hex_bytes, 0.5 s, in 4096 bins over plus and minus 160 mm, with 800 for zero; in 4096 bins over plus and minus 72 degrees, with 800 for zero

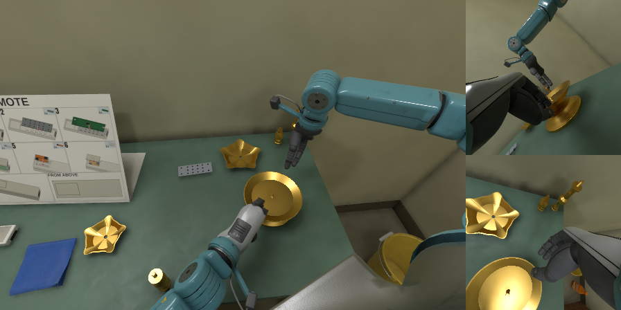R 159 476 391, -29 84 -46, 44 54 72, 30, tips 15 24 125, 21 69 125, 4 69 125. L 69 509 248, 36 74 57, -40 67 -63, 3, tips 16 -33 123, 20 -51 125, 5 -51 123. Base. Head -28 49. Camera 572, 0 75 66, 100 0 0

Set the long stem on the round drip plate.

87080843B76F7E16478587FF79C8008018657FE7FD86380079A890573800800800B037F386280F80D7248017F372C80E800800800800800
